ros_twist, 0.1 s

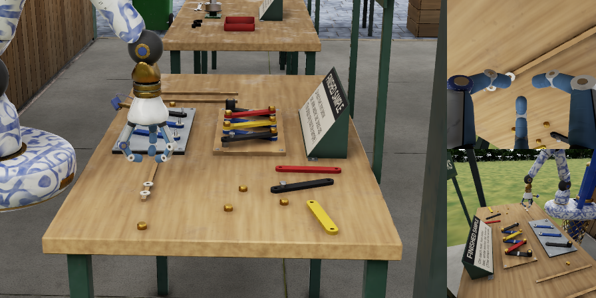R 409 88 917, 0 1 -100, 71 70 1, 34, tips 0 -25 133, 22 13 133, -22 12 132. Base. Camera 1043 -1329 1491, -29 90 -34, 95 31 0

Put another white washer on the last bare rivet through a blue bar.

twist: {linear: {x: 0.012, y: -0.068, z: -0.036}, angular: {x: 0.00, y: 0.00, z: 0.00}}
gripper: {position: 0.034}
thumb: {thumb_x: 0.000, thumb_y: 0.000, thumb_z: 0.000}
index: {index_x: 0.000, index_y: 0.000, index_z: 0.000}
middle: {middle_x: 0.000, middle_y: 0.000, middle_z: 0.000}
cmd_vel: {linear: {x: 0.000, y: 0.000}, angular: {z: 0.00}}
